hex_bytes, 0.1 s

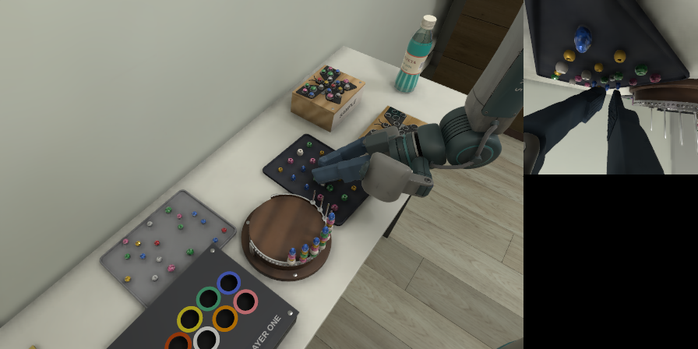R 110 523 421, -86 50 12, -22 -15 -96, 10. Base. Camera 565, 0 78 63, 100 0 0

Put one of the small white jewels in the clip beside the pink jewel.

82B80381E800800800E38800800800
